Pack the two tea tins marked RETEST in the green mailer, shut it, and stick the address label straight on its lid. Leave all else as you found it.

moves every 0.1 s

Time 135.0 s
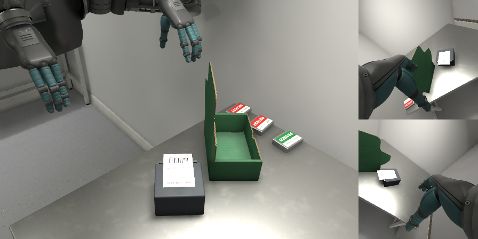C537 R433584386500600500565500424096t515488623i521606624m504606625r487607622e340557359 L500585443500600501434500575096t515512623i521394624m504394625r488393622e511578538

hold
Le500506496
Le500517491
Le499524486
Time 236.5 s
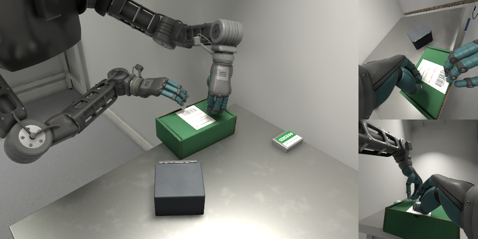C537 R503630453586551491537428441014t515533624i521562625m504563625r488562621e404626395 L526631443487596523498476597013t515467624i521439625m504439626r488438622e491605528

R489511521484500491500t500506499i499495499e505503513 L500500490502490498500
R494518517484501491500t500499500i499500500m500499500e506504514 L500500490502490498500
R498524515484501491500i500502500e506504516 L500500490502490498500
R502529512484500491500e506504517 L499501490502490498500
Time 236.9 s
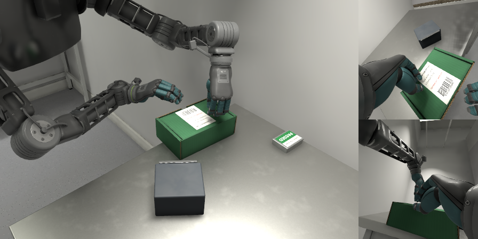C537 R500637460591535480525412460012t515534624i521561625m504561625r488562621e407628401 L526631439487596524483474595013t515467624i521439625m504439626r488438622e491604525

R504531509485500491500e505504518 L499501491502490498500
R506527504488500493500e504503516 L500501491502490498500
R507519499491500496500e504501511 L500501491502490498500
R509510493495500498500 L500501490502490498500
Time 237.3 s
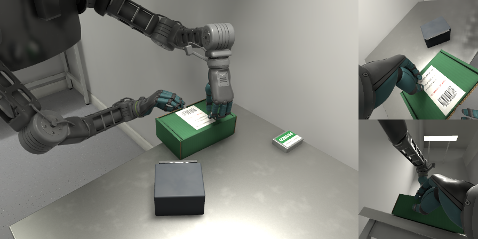C537 R503647463594521474515404477014t515532624i521561625m504561625r488562621e409629408 L526631435486596525469471591013t515467624i521439625m504439626r488438622e491604522

R509504488 L500500490501491498500
R509500486 L500499494501495499500
R509500485 L500500498
R510500485
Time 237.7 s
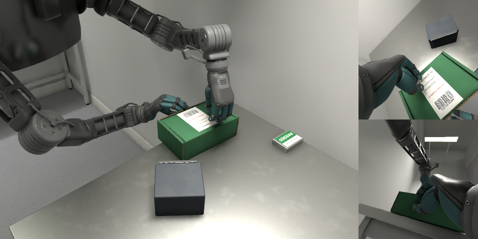C537 R506648457595520474515403479014t515532624i521561625m504561625r488562621e409628406 L526631432485595526461470587013t515467624i521439625m504439626r488438622e490603520

R510500486
R507500491
Rr499501501
hold
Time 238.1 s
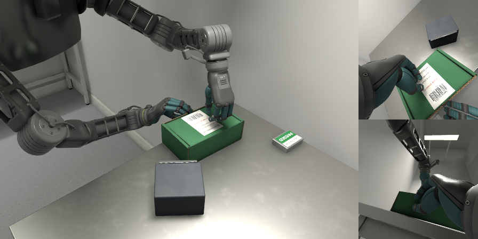C537 R509648453594520474515403479014t515532624i521561625m504561625r488562621e409627404 L526631432485595526461470587013t515467624i521439625m504439626r488438622e490603520

hold
R500503500 L499509500500499500500
R500507500 L497516501500498500500
R499510500 L494514506
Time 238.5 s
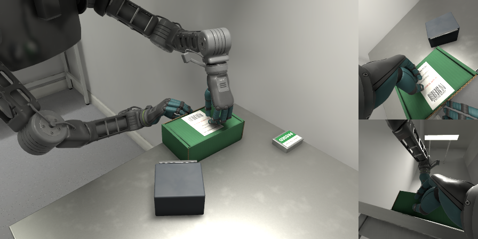C537 R509649453594520474515403479014t515532624i521561625m504561625r487562622e409627405 L525635432485595526460470587013t515467624i521439625m504439625r488438622e490605521

R499509501 L491505511
R500506501r501500500 L487505519
L483505525
L481505528i500498501
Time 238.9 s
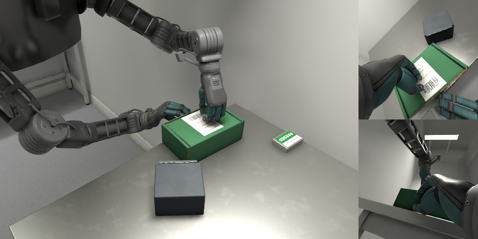C537 R509652453595520474515403479014t515532624i521561625m504561625r488562622e409628407 L521635438485596525460471587012t515467624i521441625m504440625r488438622e489609528

L481504527
L483500522
L487495512i500497501m500499500
L499491490
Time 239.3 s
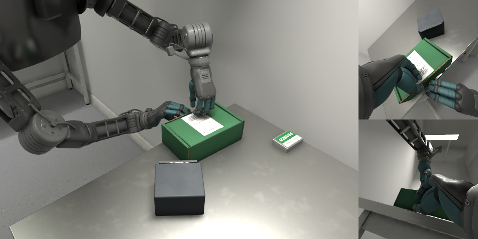C537 R509652454595520474515403479014t515532624i521561625m504561625r488562622e409628406 L514635447485596525460471587013t515467624i521439626m504439625r488438622e488612536

R500500499 L511490468i500500499
L516494458i500501499
L515500461i500501500
L509508475
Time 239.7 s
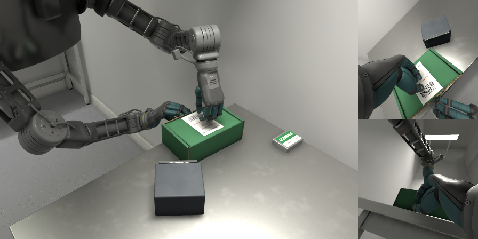C537 R509652453595520474515403479014t515532624i521561625m504561625r488562622e409628406 L519632434484595526460470587013t515467624i521439625m504439625r488438622e489606522

L503513488
L497510501
L492505510
L486505520
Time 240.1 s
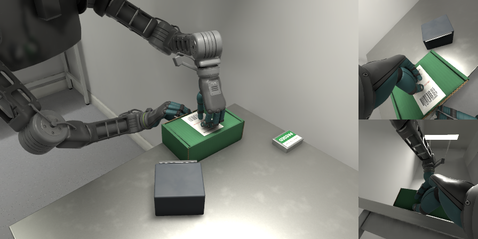C537 R509652453595520474515403479014t515532624i521561625m504561625r488562622e409628407 L520635430485596525460471587012t515467624i521441625m504439625r488438622e488607521

L482505526
L481505528i500497501
L481504527
L483500522m500499501
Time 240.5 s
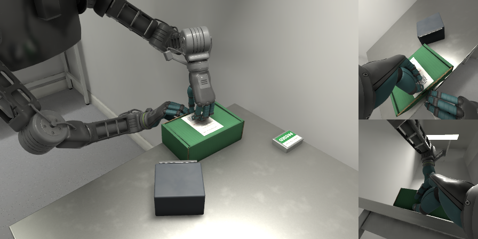C537 R509652453595520474515403479014t515532624i521561625m504561625r488562622e409628406 L513636440485596525460471587012t515467624i521441625m504439625r488438622e488612531

L487495513i501497501e502499512
L499491490i501497500
L511490469i500500499m500501500
L516494458i500501500
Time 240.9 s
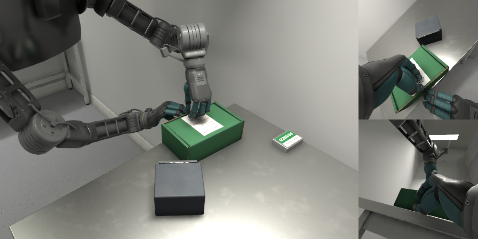C537 R509652454595520474515403479014t515532624i521561625m504561625r488562622e409628406 L511633440485595526460470587014t515467624i521438626m504438626r488438622e489610528

L515501461
L509508475i500501500
L503512489
L497510501
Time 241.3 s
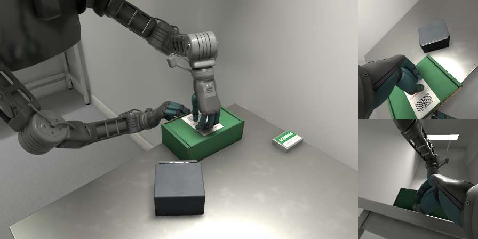C537 R509652453594520474515403479014t515532624i521561625m504561625r488562622e409628406 L516634426484595526460470587013t515467624i521439625m504439626r488438622e488606517

L493505509
L488505517m500499500
L484505523m500498500
L483505525i500498501
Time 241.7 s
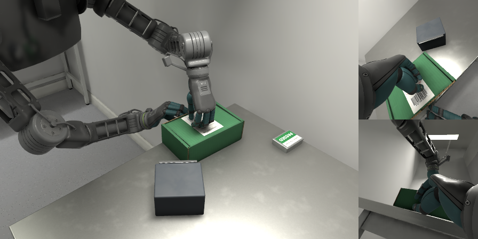C537 R509652453595520474515403479014t515532624i521561625m504561625r488562622e409628406 L512635431485596525460471587012t515467624i521441625m504440625r488438622e488610523

L483505525
L482505525i500497501
Rr499500500 L483505524m500499501
L489505517i500497501
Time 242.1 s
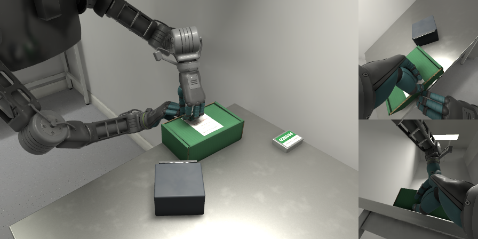C537 R509652453595520474515403479014t515532624i521561625m504561625r488562622e409628406 L506636439486596525459472587013t515467624i521440625m504439625r488438622e487613532

L495504508i500497501
Li500497501
Rr500501500
R498500501t500497500i500503500m500503500r500504500 L498503502501500500500t500504500i500492501m500495501r500496500
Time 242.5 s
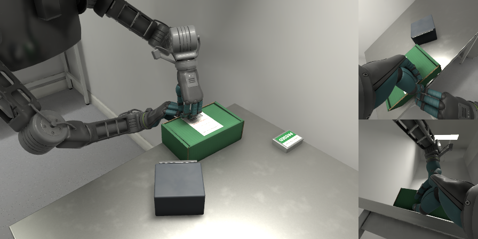C537 R509652454595520474515403479014t515532624i521562625m504561625r487562622e409628406 L505636441485596525460471587013t515467624i521440625m504439625r488438622e487614533

R490498506r500505500 L498495500501500498500m500494501
R480496511501501500500t500495500i500504500m500505500r500505500e496502497 L499487497500499496500t500505500i500489501m500492500r500495500
R472494505502502501500 L500485490500498491500t500505500i500492500m500493500r500495500
R469493493502503502500t500496500i500503500m500503500r500502500 L502490485500497487500t500505500i500497499m500496499r500495500
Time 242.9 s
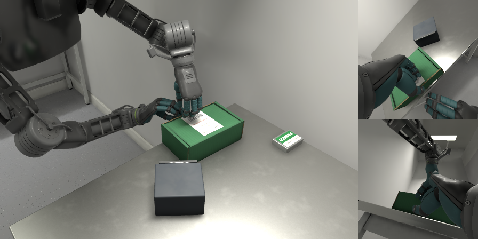C537 R500650456594522473516404477024t515527624i521566625m504567625r487567622e407629404 L505631439494597525455475586029t515474624i521429626m504430626r488432622e488612531

R465492481502504502500m500502500 L502497481499497484500t500506500i500498499m500497500r500495500
R461491475503505502500t500497500i500503500m500503500r500502500 L501500480499497483500t500506500i500498500m500497500r500495500
R460490474503505502500e477497470 L502502480499497482500t500506500i500496500m500495500r500494500
R461490473503505502500t500497500i500503500m500503500r500503500e473498472 L503501479499496482500t500505500i500496500m500495500r500495500
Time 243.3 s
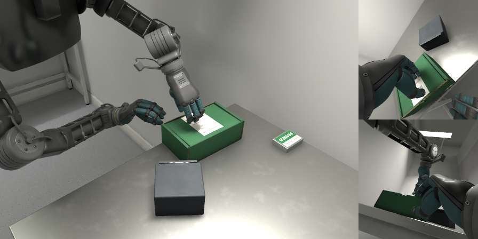C537 R484646446591526468517406472030t515524624i521569625m504570625r487569622e397629393 L507631431517596524447488584040t515481624i521425625m504425625r488425622e488611526

R462490473503505501500e464504476 L503502478499496482500t500506500i500494500m500494500r500494500
R461491473503505501500t500497500i500503500m500502500r500503500e458506479 L502502480499497483500i500496500
R460491473503505502500e455504481 L501502488499498489500m500498500
R464491475503505502500e458501483
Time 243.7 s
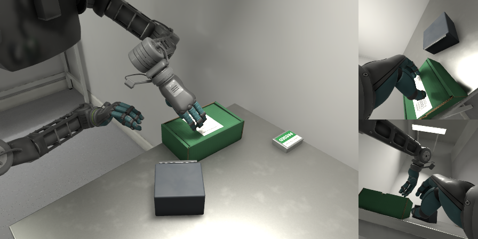C537 R467642434588531463518408466036t515521624i521572625m504572625r487573622e381631383 L509632424534591524442500581050t514485624i521421625m504421625r488420622e487610520

R478494484e474500490 L501500500500500499500
hold
hold
hold
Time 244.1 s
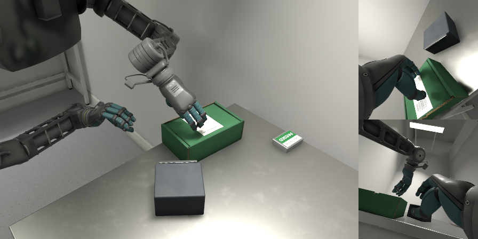C537 R464641431587531462518408465036t515521624i521573625m504572625r487573622e374631380 L509631424535591524442500582050t514486624i521421625m504421625r488420622e487610520

hold
Lt500506501i500492500m500497500
R500500500 Lt499523499i500474495m500483498r500491499
Lt499537492i500461488m500466492r500478497
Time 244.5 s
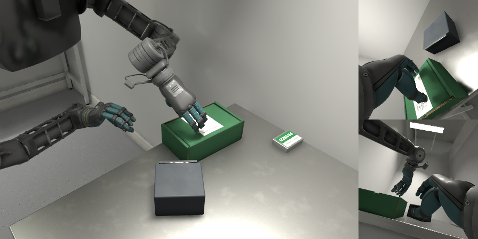C537 R463641431587531462518408465036t515521624i521573625m504572625r487573622e374631380 L509631424535591524442500582067t514494625i521410625m504415625r488418622e487610520

Lt500539485i500464486m500460487r500460488
Lt499527485i500476487m500468485r500462485
Lt500514489i500488492
Lt501505494m500493495r500489493
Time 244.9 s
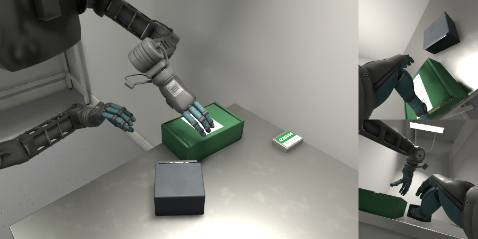C537 R463641431587531462518408465036t515521624i521573625m504572625r487573622e374631380 L509631424535591524442500582096t513534609i521372608m504372610r487374608e487610520

Lt502502497
L500502500
L500513500r500499499
L501524500
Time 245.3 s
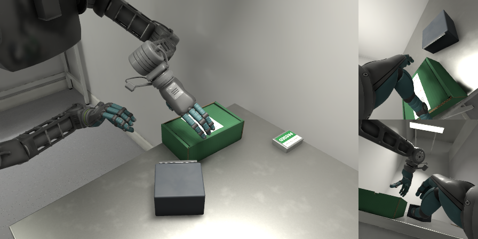C537 R464641431587531462518408465036t515521624i521573625m504572625r487573622e374631380 L509635424535591524442500582096t515536606i521370607m504370608r487369605e486610520

L501525500
L501519500
L500514500
L500510499
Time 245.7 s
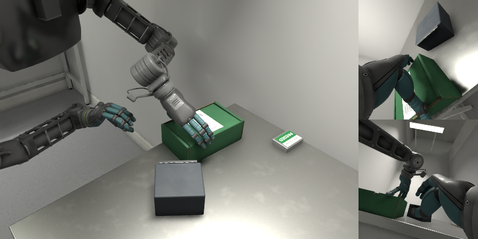C537 R463641431587531462518408465036t515521624i521573625m504572625r487573622e374631380 L509643424535591524442500582096t515536606i521370607m504370608r487369604e485614521

hold
L500503500
hold
Lt501496504i500507505m500506505r500506505
Lt501488510i500513510m500512510r500512510
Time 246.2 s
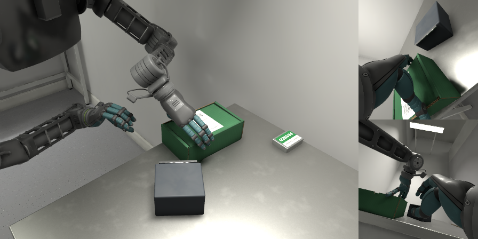C537 R463641431587531462518408465036t515521624i521573625m504572625r487573622e374631380 L509643424534591525442500582096t513536606i521372608m504371609r487371606e485614521

Lt502493508i500512510m500512510r500511509
Lt502499500i500500499m500498498r500504503
Lt503497501i500500498m500495495
Lm500496496
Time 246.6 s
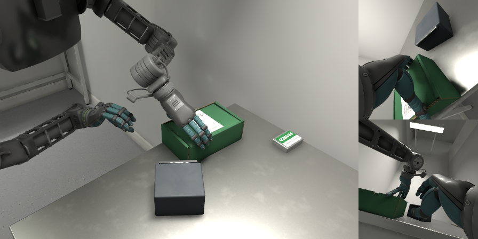C537 R463641431587531462518408465036t515521624i521573625m504572625r487573622e374631380 L509643424534591525442500582096t513536607i521376612m504376613r487380613e485614521

Lt502495503
Li500501501
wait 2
L500502501500504500500
L500502503500509500500e505497513
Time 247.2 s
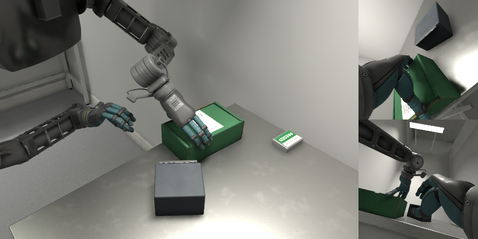C537 R463641431587531462518408465036t515521624i521573625m504572625r487573622e374631380 L509643424534591525443499582096t513535607i521376612m504375612r487379613e485614522

L500502505499513499500
L500502507499517499500t499496503
L499503508499519499500i502503502
L500503508499519500500
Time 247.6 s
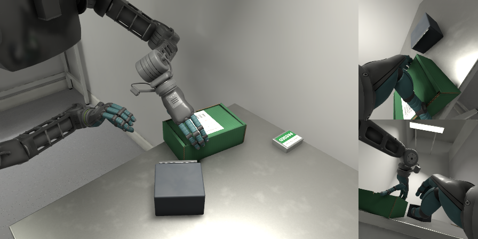C537 R463641431587531462518408465036t515521624i521573625m504572625r487573622e374631380 L509643425539591516463500593096t514534608i520374611m504375612r487379613e487612530

L502502508500519500500t500497502
L503502508500519500500
L504502508499520500500
L504502507499520500500
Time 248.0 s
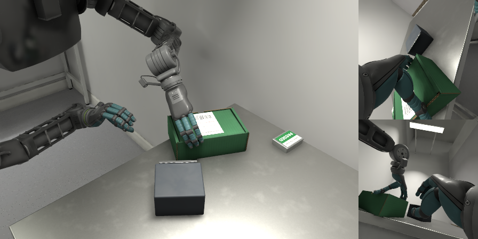C537 R463641431587531462518408465036t515521624i521573625m504572625r487573622e374631380 L510643428542591505489500599096t513534608i521374611m504375612r487379613e489610539

L505503507500519500500
L506503507500519500500
L507503508500520500500
L508503508500520500500t500498501i501504502
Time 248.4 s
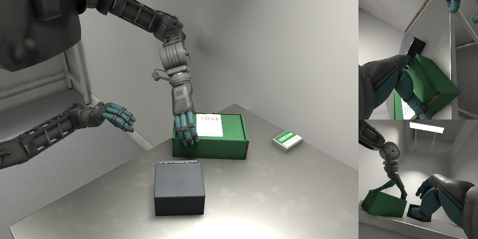C537 R463641431587531462518408465036t515521624i521573625m504572625r487573622e374631380 L512643430542591494516500599096t513534608i521374611m504375612r487379613e491606545

L509503507500519500500
L510503507500519500500
L510503506500519500500
L511503506500519500500
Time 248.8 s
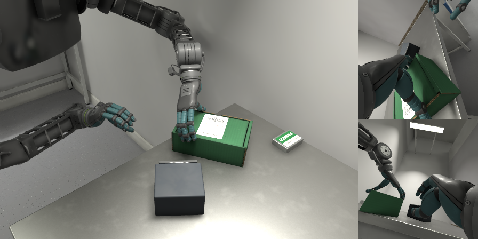C537 R463641431587531462518408465036t515521624i521573625m504572625r487573622e374631380 L516643432539591483542499591096t513535607i521375611m504375612r487379613e493603548

L512503506500519500500
L513503505500519500500
L513503504500520500500e503495492
L513503504500520500500
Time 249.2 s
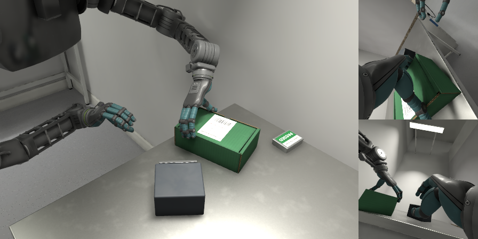C537 R463641431587531462518408465036t515521624i521573625m504572625r487573622e374631380 L520643433533591473564499576096t513535607i521375611m504375612r487379613e494601547

L514503504500519500500
L514503503500519500500
L515503502500520500500
L515503501500520500500
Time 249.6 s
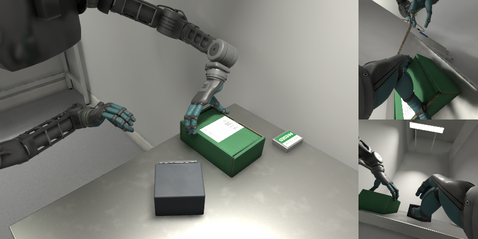C537 R463641431587531462518408465036t515521624i521573625m504572625r487573622e374631380 L526643434524591465582500557096t513535607i521375611m504375612r487379613e495600540

L515503500500519500500
L516503499500519500500
L516503499500520500500
L515503498500519500500
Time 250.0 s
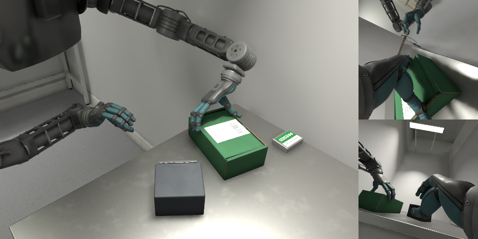C537 R463641431587531462518408465036t515521624i521573625m504572625r487573622e374631380 L531643434515591460593500536096t513535607i521375610m504375612r487379613e495596526

L513503498500516500500
L509503499501513500500t499498501i501505503
L504503499
L501503500500503500500
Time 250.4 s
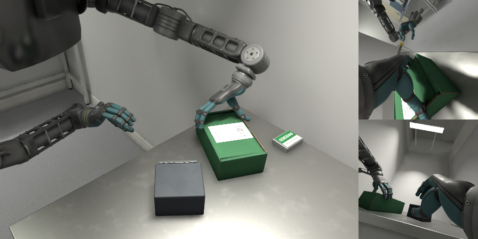C537 R464641431587531462518408465036t515521624i521573625m504572625r487573622e374631380 L536643433507591458599500516096t513535607i521375611m504375612r487379613e493590513

hold
hold
L500501500t500498501i502503502
L500497500t500499501i501501501
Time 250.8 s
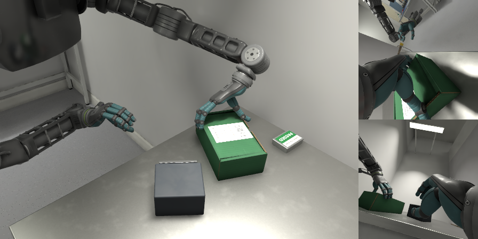C537 R463641431587531462518408465036t515521624i521573625m504572625r487573622e374631380 L536643433506591458599500516096t512535607i521375611m504375612r487379613e493590512

L499486501t500501500i500499499m500499499r500499499
L497474502500499500500i499498498m500498498r500498498
L492467506500497500500t501501499i499496497m500495496r500492493e509497529
L485468510500494500500t502501499i500497497r500491493e510501540
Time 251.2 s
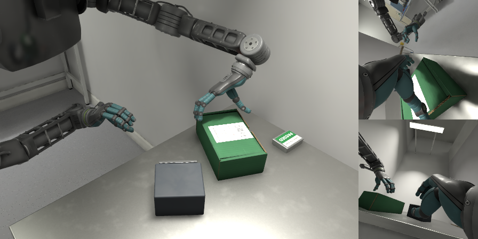C537 R463641431587531462518408465036t515521624i521573625m504572625r487573622e374630380 L535634434508591458598500518096t513536607i520373609m504372610r487376610e496589519

L478470516500490500500i501497498e508505550
L471471519500487501500e504507555
L468472521500486501500t501500500e501504554
L466472521499486501500
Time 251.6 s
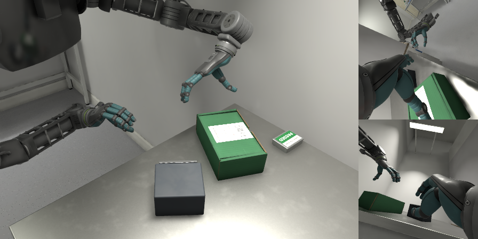C537 R463641431587531462518408465036t515521624i521573625m504572625r487573622e374631380 L526623440514591461595499532096t514536606i521370607m504370608r487369605e498591541

L466472521499486501500
L469473520500487501500
L480483513500492501500
hold
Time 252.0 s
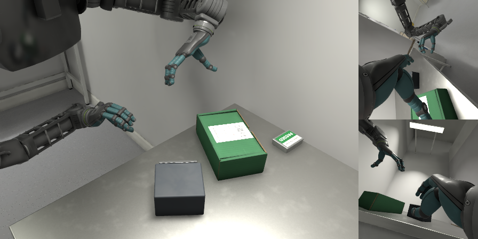C537 R463641431587531462518408465036t515521624i521573625m504572625r487573622e374630380 L512611449522591464586500551096t515536606i521370607m504370608r487369605e496589556

hold
hold
L500500500
hold
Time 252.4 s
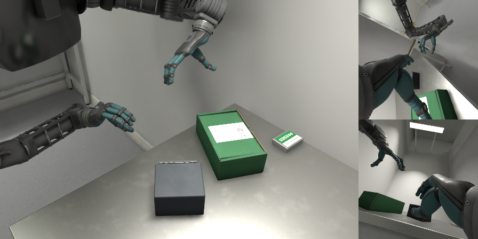C537 R463641431587531462518408465036t515521624i521573625m504572625r487573622e374630380 L512611449521591464586500551096t515536606i521370607m504370608r487369605e496590556

hold
hold
hold
hold
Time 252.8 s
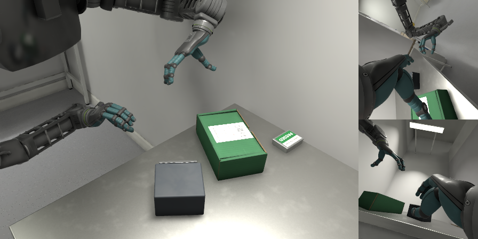C537 R463641431587531462518408465036t515521624i521573625m504572625r487573622e374631380 L512611449521591464586500551096t515536606i521370607m504370608r487369605e496590556

hold
hold
hold
hold
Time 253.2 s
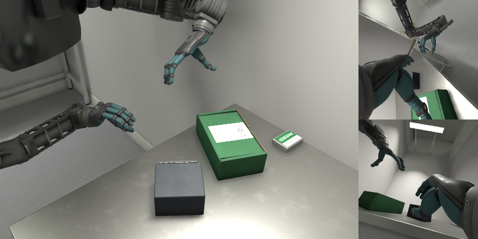C537 R463641431587531462518408465036t515521624i521573625m504572625r487573622e374631380 L512611449521591464586500551096t515536606i521370607m504370608r487369605e496590556

done
